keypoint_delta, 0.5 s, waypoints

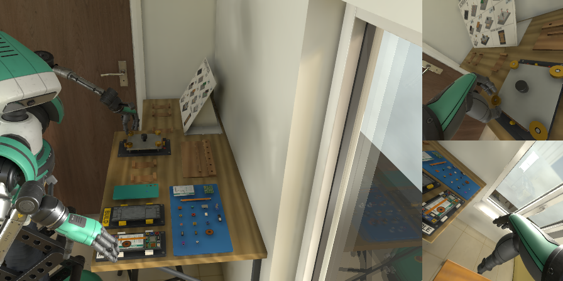R -283 732 724, 0 100 0, 99 0 13, 96, tips 15 -12 123, 21 106 124, 4 106 125, -13 107 122, -28 104 102. L -346 832 1594, 1 100 0, -44 1 -90, 36, tips 15 -21 125, 24 -72 125, 6 -72 126, -9 -40 66, -21 -39 60. Base. Camera 1761, 1 48 88, 100 -3 0

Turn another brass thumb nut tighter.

R500500500 L499519510511500490489501507t500500500i500500500m500500500r500500500l500500500 B500500500
